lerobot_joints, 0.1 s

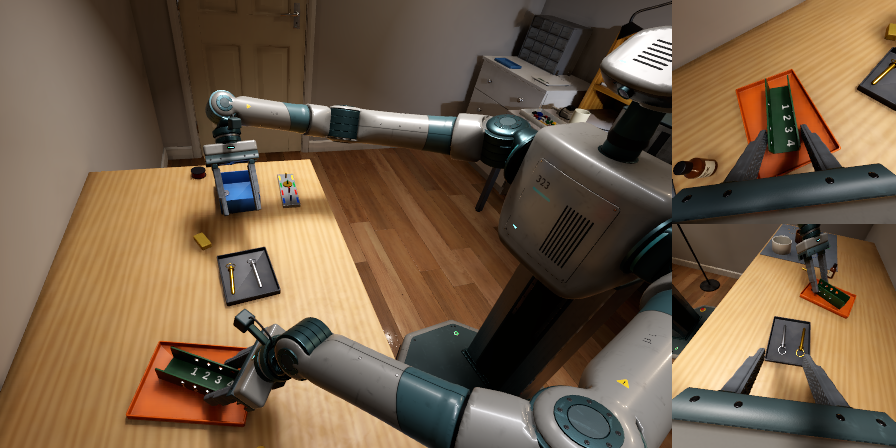R joints 75 47 -54 53 -71 100 -82, 709 -393 933, -2 67 -75, 100 2 0, 70. L joints 90 18 -105 74 -103 40 26, 828 -10 830, 48 -38 -79, -62 -78 -1, 61. Torso joints 619. Camera 815 354 1520, -35 -68 -64, -92 37 10
{"right_j1.pos": 74.7, "right_j2.pos": 46.9, "right_j3.pos": -54.2, "right_j4.pos": 52.9, "right_j5.pos": -71.2, "right_j6.pos": 99.9, "right_j7.pos": -82.3, "right_grip.pos": 54, "left_j1.pos": 89.6, "left_j2.pos": 17.6, "left_j3.pos": -105.1, "left_j4.pos": 73.6, "left_j5.pos": -102.7, "left_j6.pos": 40.1, "left_j7.pos": 26.2, "left_grip.pos": 48, "t1.pos": 619.0}

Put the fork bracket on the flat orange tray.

{"right_j1.pos": 74.7, "right_j2.pos": 46.9, "right_j3.pos": -54.2, "right_j4.pos": 53.0, "right_j5.pos": -71.2, "right_j6.pos": 99.9, "right_j7.pos": -82.3, "right_grip.pos": 54, "left_j1.pos": 91.6, "left_j2.pos": 18.8, "left_j3.pos": -104.7, "left_j4.pos": 76.0, "left_j5.pos": -101.9, "left_j6.pos": 41.6, "left_j7.pos": 26.8, "left_grip.pos": 48, "t1.pos": 619.1}
